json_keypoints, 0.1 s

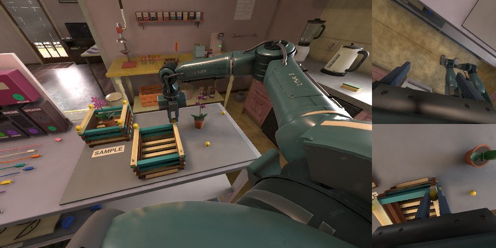R 499 -220 141, 0 0 -100, -31 -95 0, 19. L 297 358 190, -1 0 -100, -1 -100 0, 110. Base. Head -31 43. Camera 99 -43 513, 62 -38 -68, -52 -85 0
{"right": {"points": [498.4, -219.8, 260.5, 504.6, -201.6, 140.5, 492.6, -238.5, 140.6]}, "left": {"points": [297.6, 357.6, 310.1, 296.3, 292.7, 190.1, 297.0, 422.7, 190.2]}, "base": [0.0, 0.0, 0.000], "head": [-0.548, 0.750]}

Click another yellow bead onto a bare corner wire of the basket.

{"right": {"points": [499.2, -220.3, 261.0, 505.5, -202.7, 141.0, 493.4, -238.5, 141.1]}, "left": {"points": [298.1, 357.6, 310.1, 296.8, 292.7, 190.1, 297.5, 422.7, 190.2]}, "base": [0.1, 0.2, 0.000], "head": [-0.550, 0.750]}
